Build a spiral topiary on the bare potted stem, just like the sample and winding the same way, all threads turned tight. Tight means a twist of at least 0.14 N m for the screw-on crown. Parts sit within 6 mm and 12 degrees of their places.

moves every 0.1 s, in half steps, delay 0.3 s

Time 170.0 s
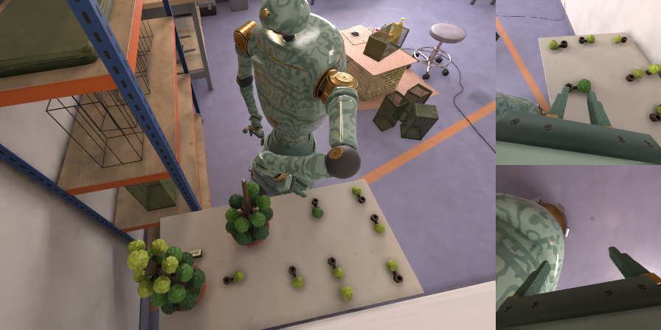C556 R502849537500600500436500577110e489723543 L551728367572567484478501402035e562649346

L521534506501476502500
L511516504500488500500
hold
hold
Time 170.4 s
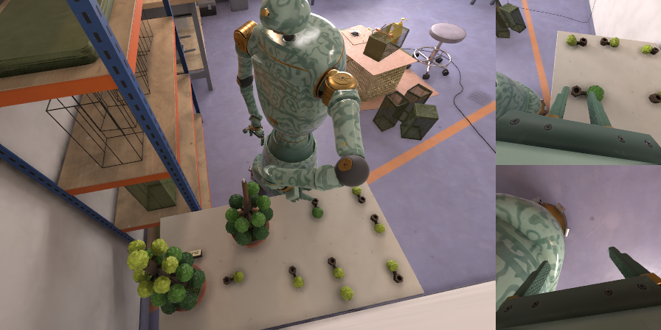C556 R502849537500600500436500577110e490723543 L557738368574568502502501400035e570657346

hold
hold
L517518499498500501496
L534538497
L540548498
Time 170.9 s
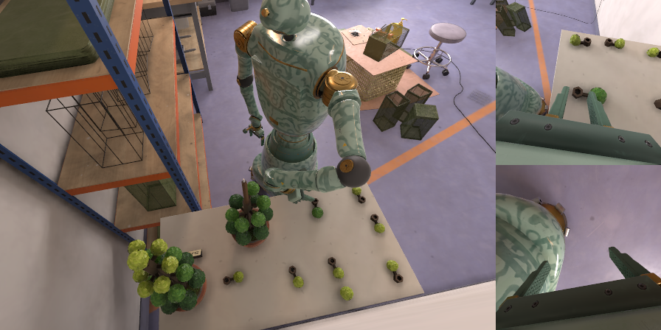C556 R502849537500600500436500577110e490723543 L557739368574568503503501400035e570657346

L531548497500502503500
L518540500
L508528501
L503514500500500500500
